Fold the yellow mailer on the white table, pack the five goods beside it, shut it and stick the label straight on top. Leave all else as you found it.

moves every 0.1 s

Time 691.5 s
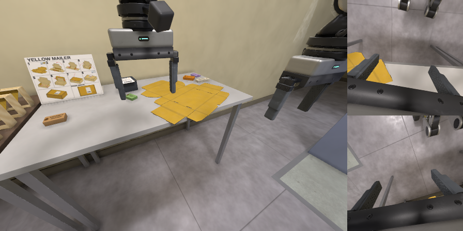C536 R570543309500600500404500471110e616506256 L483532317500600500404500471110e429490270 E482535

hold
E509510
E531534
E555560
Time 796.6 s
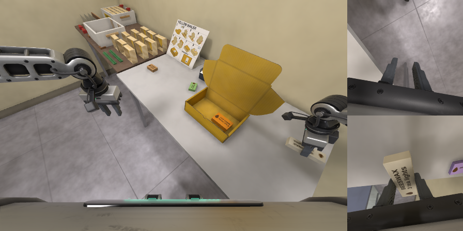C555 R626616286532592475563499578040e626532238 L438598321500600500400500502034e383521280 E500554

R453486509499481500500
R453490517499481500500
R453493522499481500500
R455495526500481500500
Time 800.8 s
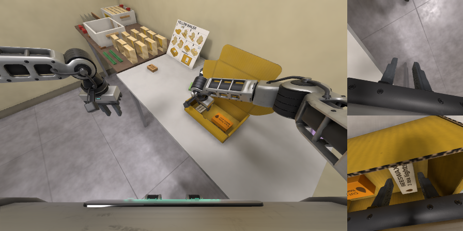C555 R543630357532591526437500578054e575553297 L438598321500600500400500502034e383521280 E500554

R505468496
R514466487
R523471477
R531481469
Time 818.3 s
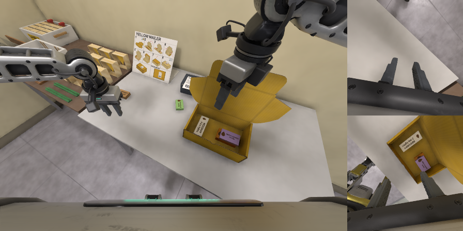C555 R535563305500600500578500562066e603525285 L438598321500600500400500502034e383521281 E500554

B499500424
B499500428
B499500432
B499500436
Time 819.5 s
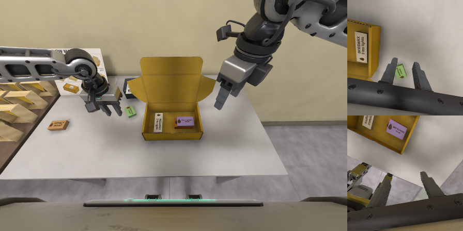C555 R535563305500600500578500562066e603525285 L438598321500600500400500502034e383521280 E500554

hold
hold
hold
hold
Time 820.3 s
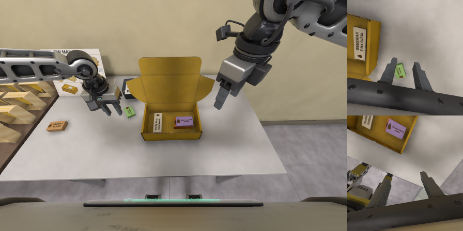C555 R535563306500600500578500562066e602525286 L436602326502600498400502495052e383522281 E500554

L486530535497484495500
L491529536497484496500
L496529536496483496500
L500529536496483495500
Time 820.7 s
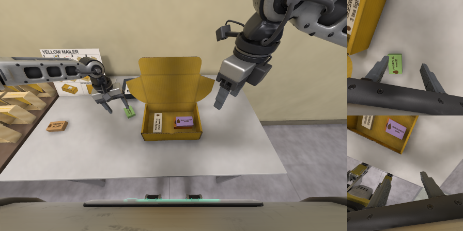C555 R535563306500600500578500562066e602525286 L433615341510599493405507469070e390530289 E500554

L508529535497483495500
L514527530498485496500
L511517517499491498500
hold
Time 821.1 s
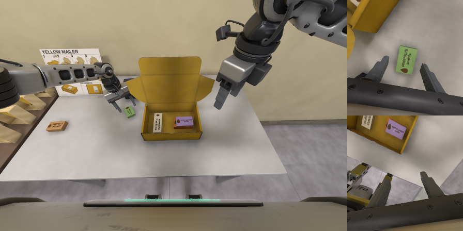C555 R535563306500600500578500562066e602525286 L437625351516598492412510453070e401539296 E500554

L501500501
hold
hold
L500510500500499500500
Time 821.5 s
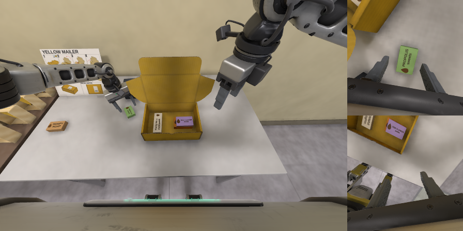C555 R535563306500600500578500562066e602525286 L437625351516598492413510453070e401539296 E500554

L498520500500497500500
L499520500
L500513500
L500508500
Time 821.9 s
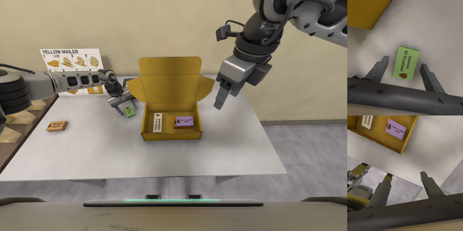C555 R535563306500600500578500562066e603525286 L437632351516598493414510450070e404544297 E500554

L500505500
L500502500
hold
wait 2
L500500500500500500465
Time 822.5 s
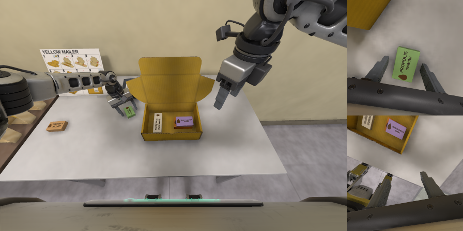C555 R535563306500600500578500562066e603525286 L437633351516598493414510451070e404545297 E500554

hold
hold
hold
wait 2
L500498500
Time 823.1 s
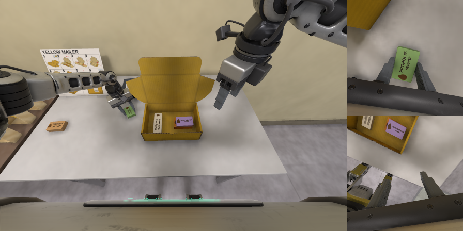C555 R535563306500600500578500562066e603525286 L437633351516598493414510451044e404545297 E500554

L500495500
L498485496
L495472488e479476490
L493468477500503500500
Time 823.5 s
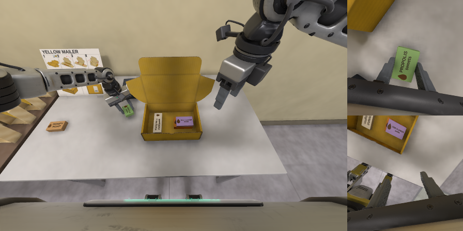C555 R535563306500600500578500562066e602525286 L436629350516598493414510451044e399539295 E500554

L494472466499507501500
L501477461499510502500
L513477462499512503500
L525478467498512503500
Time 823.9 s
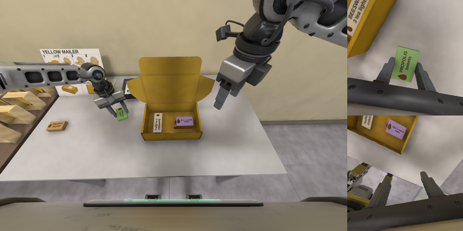C555 R535563306500600500578500562066e603525286 L435617335513599491408508461044e389530287 E500554

L533480473498512502500
L540485481499512502500e515489514
L545490490499512502500
L547495498499512502500
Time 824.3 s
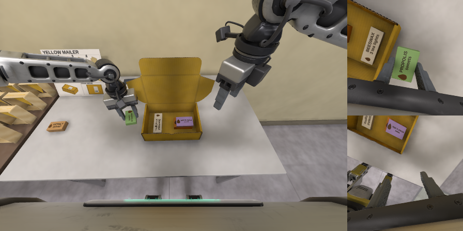C555 R535564306500600500578500562066e603525286 L453609324506599488402504481044e395527293 E500554

L548499503499512502500
L548501506499511502500
L546504506499509502500
L535504505500506501500
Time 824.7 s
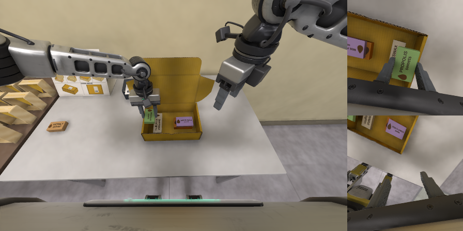C555 R535564306500600500578500562066e603525286 L474609326500599485400500497044e414529303 E500554

L515502503
L502501500
L499500500
hold
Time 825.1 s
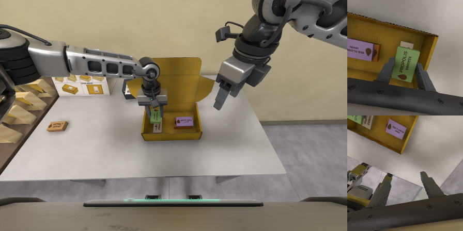C555 R535564306500600500578500562066e603525286 L478610326500599486400500499044e418530305 E500554

L500507501e502499501
L500520501
L500529501
L500531501
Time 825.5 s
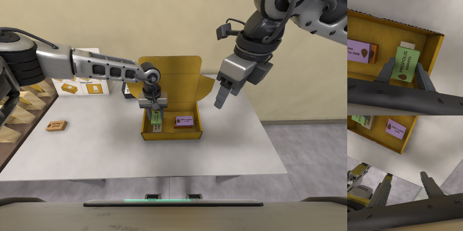C555 R535563306500600500578500562066e602524286 L478616326500599486400500499044e420532305 E500554

L500528501
L500521500
L500514500
L500508500
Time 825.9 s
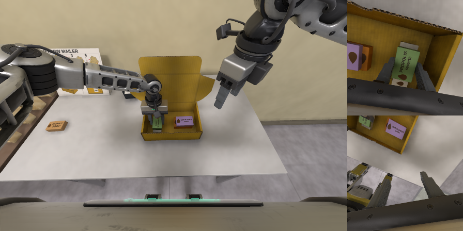C555 R535563306500600500578500562066e602524286 L478626327500599486400500499044e422538305 E500554

L500504500
L499503500500501500500
hold
hold
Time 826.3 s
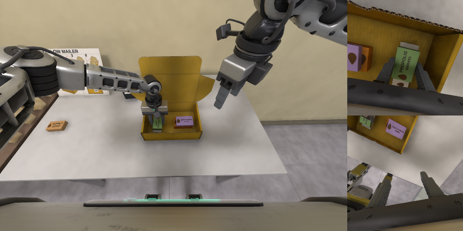C555 R535563306500600500578500562066e602525286 L478627327501599486400501500044e422538305 E500554

L500500500500500500500
hold
hold
hold
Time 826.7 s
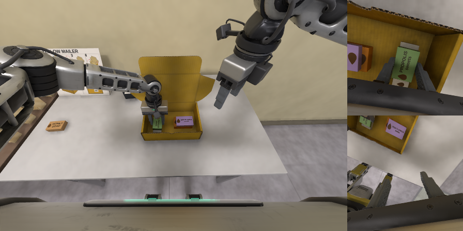C555 R535563306500600500578500562066e602524286 L478627327501599486400501500044e422538305 E500554

R512503498 L500500500500500500512
R525509497
R533521496 L500498500
R534532495 L499493499500500501500
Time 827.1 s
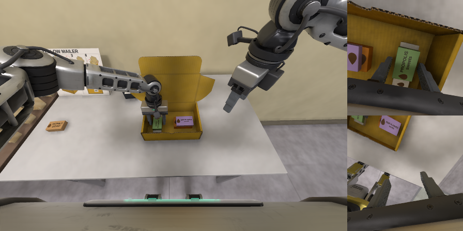C555 R544568304500600500578500562066e610527278 L478626327501599486400501500056e421538305 E500554

R534537495 L499482500
R535537495 L498472500500499500500
R535537495 L489468500501494501500
R534537495 L476469500502488502500
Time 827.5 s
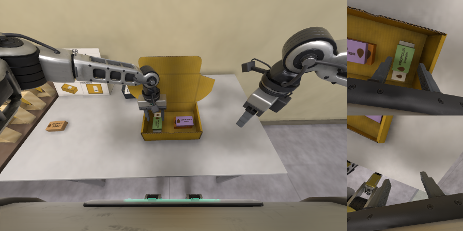C555 R560584302500600500578500562066e619533262 L476616327500599487400499496056e417531304 E500554

R534536495 L463478500502484502500
R532534495 L453490501502483502500
R520521497 L449499501502482503500
L449503502502482503500e468495479
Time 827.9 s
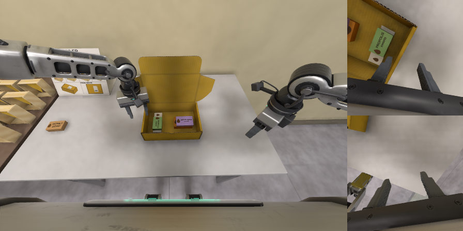C555 R572598299500600500578500562066e624534250 L457610327500600490405497470056e401526297 E500554

L449505502502482503500e472495479
L449507502502482503500
R500500500 L449509502502482503500
L449510503502482503500
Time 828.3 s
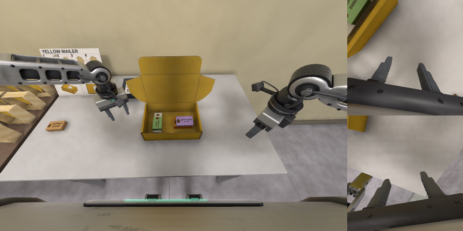C555 R572598300500600500578500562066e624534250 L437612329498600493415495448056e389526287 E500554

L450511502502482503500
L450511502502483503500
L450510502502483503500
L450509501503482503500e487502483
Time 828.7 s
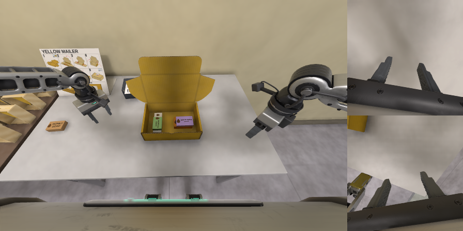C555 R572598300500600500578500562066e624534250 L414617330496600495432494427056e381528279 E500554

L449508500503482503500e489500484
L449506500503482502500
L449505500502482502500
L449505499502482503500
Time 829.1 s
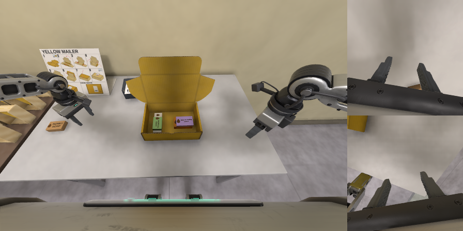C555 R572598300500600500578500562066e624534250 L389621331493600498459495409056e377529272 E500554

L449504498503482503500
L449503497503482503500
L449503497502482503500
L449503497502483503500
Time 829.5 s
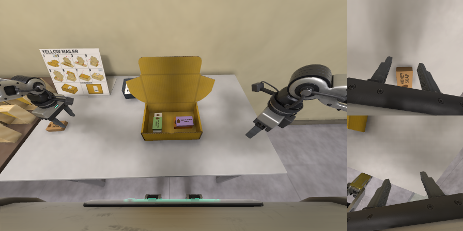C555 R572598300500600500578500562066e624534250 L369622330490599499482497402056e375531268 E500554

L449502498502485503500
L453502498502487503500
L472501499501492502500
L491500499
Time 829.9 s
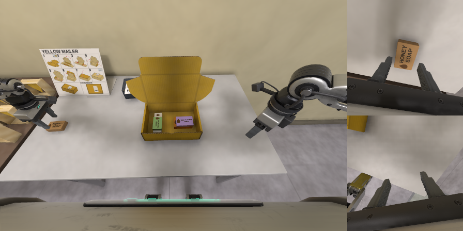C555 R572598300500600500578500562066e624534250 L347623329486599499505500400056e376535270 E500554

L500500500
hold
L500501500500500500519
L500503500500499500500
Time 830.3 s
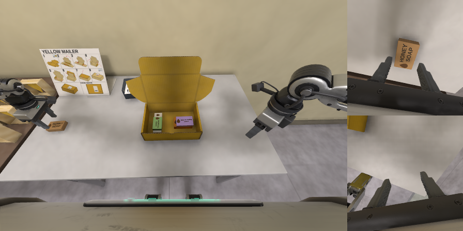C555 R572598300500600500578500562066e624534250 L347623329486599499505500400068e376535270 E500554

L501506500500498500500
L501512500
L500516500
L499519500e507507508
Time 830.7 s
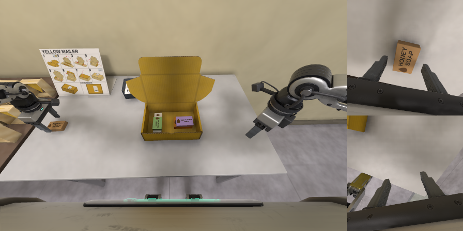C555 R572598300500600500578500562066e624534250 L347628329486599499507500400075e377537272 E500554

L500519500
L500513501
L500507500
hold
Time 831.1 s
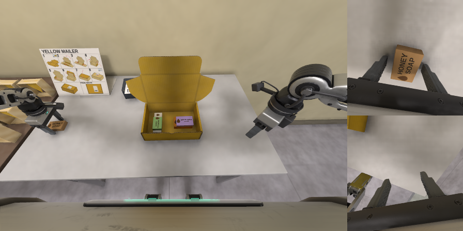C555 R572598300500600500578500562066e624534250 L347634329486599499507500400075e380540275 E500554

hold
hold
L500500500500500500465
hold
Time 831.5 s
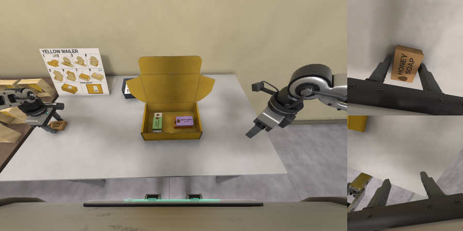C555 R572598300500600500578500562066e624534250 L347634329486599499507500400049e380540275 E500554

hold
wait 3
L500498500
L500495500
L507487500
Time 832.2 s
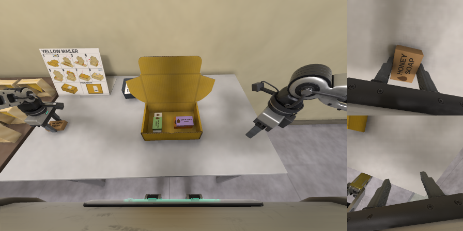C555 R572598300500600500578500562066e624534250 L347633329486599499507500400049e379540274 E500554

L519475501
L532473502
L543480503500501500500e492488487
Re500498500 L548488503e496492494
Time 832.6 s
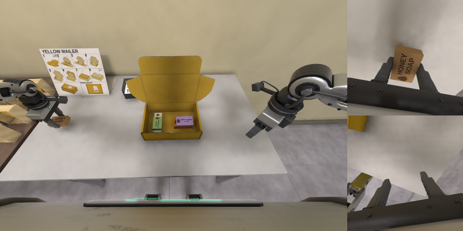C555 R572597300500600500578500562066e624534250 L361623330486599499506500400049e375532269 E500554

L549490504e500494501
L551491504e502496504
L551492503e504496509
L550491503500501499500
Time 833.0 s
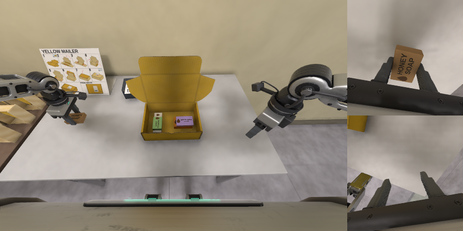C555 R572598300500600500578500562066e624534250 L380620331486599499506500400049e376530270 E500554

L550491504
L550492503
L550492503500501500500
L550492503
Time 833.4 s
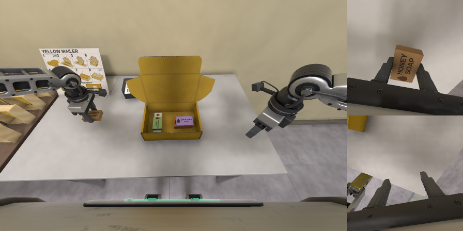C555 R572598300500600500578500562066e624534250 L405616332486599500505500400049e380528277 E500554

L551492502e518496523
L551492501e520493524
L551492501500501500500
L550493500
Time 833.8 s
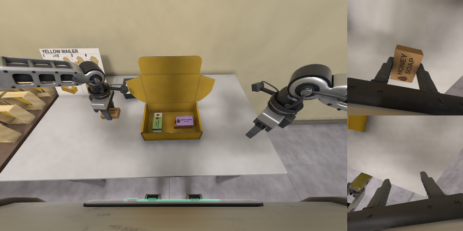C555 R572598300500600500578500562066e624534250 L425612332486599500504500400049e389526287 E500554

L550494499
L551494498500501499500
L551494498
L551495498
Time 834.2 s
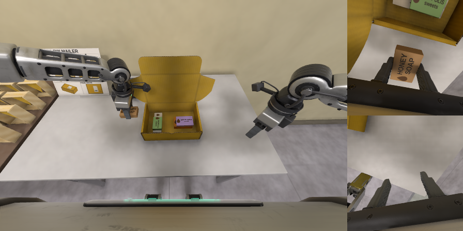C555 R572598300500600500578500562066e624534250 L450609331486599500503500400049e401526297 E500554

L550496498e538498521
L551497499500501500500e539500519
L551497499e539504516
L551498498e542505514
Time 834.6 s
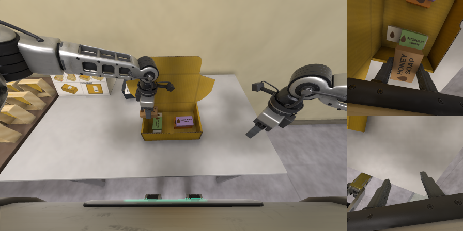C555 R572598300500600500578500562066e624534250 L473608330486599500502500400049e418527305 E500554

L551500498e542505510
L551500499500501500500e545505508
L551500500
L550502499
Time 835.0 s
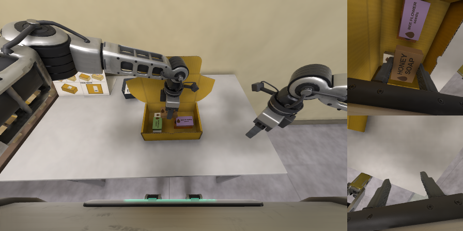C555 R572598300500600500578500562066e624534250 L496608329486599499501499400049e439530308 E500554

L549504499501501499500
L537504499
L517502500
hold
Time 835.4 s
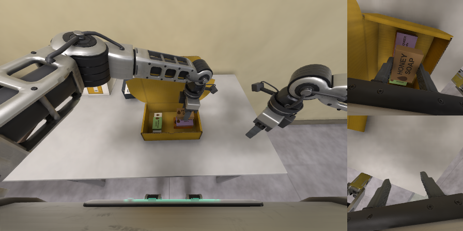C555 R572598300500600500578500562066e623534250 L511610328486599500500500400049e453533307 E500554

hold
hold
L499518500
L498535500
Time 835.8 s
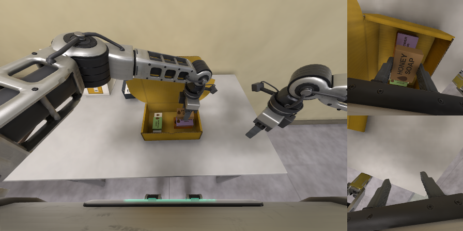C555 R572598300500600500578500562066e624534250 L511610328487599500500501400049e453535307 E500554

L498532499
L499519500500500500500
L500510500
L500506500
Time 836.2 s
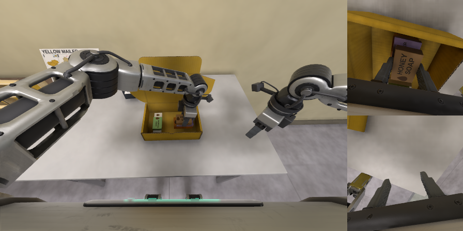C555 R572598300500600500578500562066e624534250 L511622328486599500500500400049e455541306 E500554

hold
hold
hold
hold
L500500500500500500512
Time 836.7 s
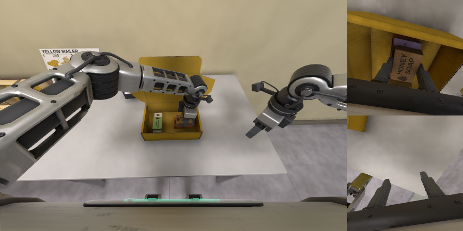C555 R572598300500600500578500562066e624534250 L511624328486599500500500400049e455541306 E500554

hold
hold
hold
L500499500
L500496500
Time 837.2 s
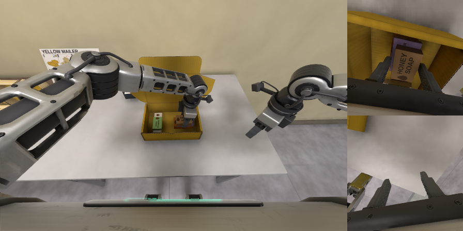C555 R572598300500600500578500562066e624534250 L511623328486599500500500400061e455541306 E500554

L500491500
L500482500
L500475500
L500482500
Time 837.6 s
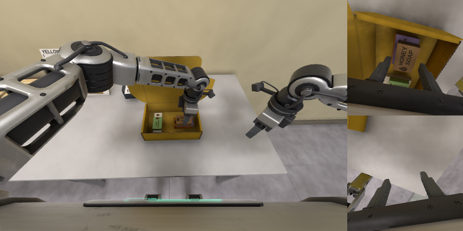C555 R572598300500600500578500562066e624534250 L511616328487599500500500400061e454537307 E500554

hold
hold
hold
R491494507502494501460 L485498499502506498460
R482487513505487501460 L470495498505512496460
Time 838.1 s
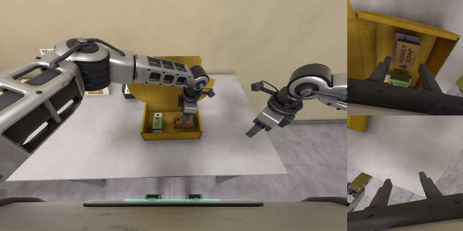C555 R571597301499600501576500565045e623534251 L508614328488599502497501400053e449535307 E500554

R479485515506485501460 L465495499506515494460
R481487514506484501474 L468495498506516493478
R482488513507483501500 L470494499506516494500
R482488513507483501500 L469494500506517494500
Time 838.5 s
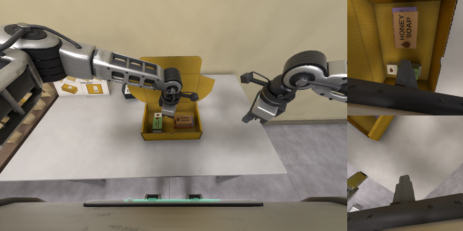C555 R562591307497599511557493582000e621534257 L493612327499599513474512404000e428530307 E500554

R481488513506483501500 L469493502506517494500
R481488513506483502500 L469492503505516494500
R482488513506484502500 L470491505505516494500e458490482
R482488513507484502500 L471490506506516494500
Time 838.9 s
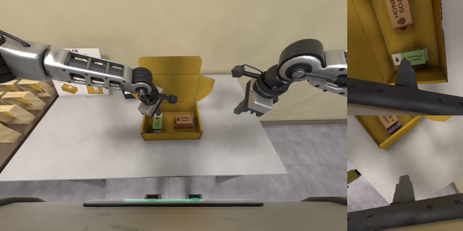C555 R554586313491598518535486593000e619534263 L480608329513597520452524416000e409526301 E500554

R482487513507483501500 L471489508506516494500
R482488513507483501500 L471489509506516494500
R482488514506483502500 L473489511506517493500
R482488513506483502500 L473488511506517493500
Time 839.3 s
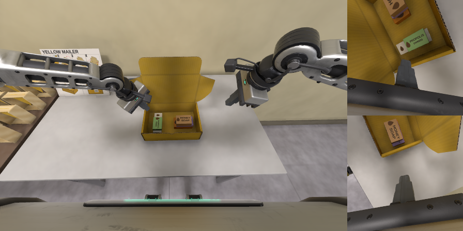C555 R547581318485596525513477597000e617534268 L469604333527593524438536430000e392525290 E500554

R482487513507484501500e494495511 L473487512506516494500
R482487513507484501500 L473488513507516494500
R482488513506483502500 L474488514507517494500
R482488513506483502500 L475488515506517494500
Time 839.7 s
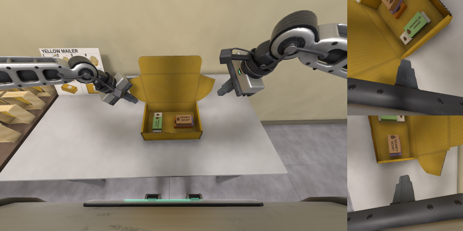C555 R539575325476593529489468594000e614532272 L457598338542588524427548451000e382526279 E500554

R482488513507484501500 L477488517506517494500
R482488513507484501500 L478488519506517494500
R482488514506483502500 L480488522506516494500
R482488513506483502500 L483489523506514495500
